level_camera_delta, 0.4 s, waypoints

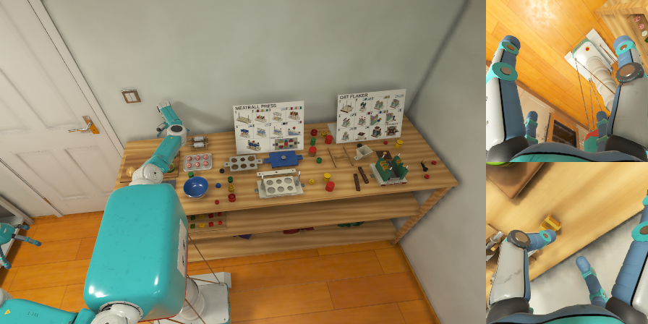R -490 1137 1222, 1 100 -1, -18 1 98, 39, tips 0 -27 123, 96 0 108, 0 26 123, -96 0 108. L -861 893 386, 0 100 0, -10 0 99, 126, tips 0 73 123, 73 0 123, 0 -73 123, -73 0 123. Base. Camera 1211, -3 76 65, 100 4 0

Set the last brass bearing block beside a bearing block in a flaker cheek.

R519548480505493481501t500499500i500500500m500500500r500500500 L500500500 B500500500
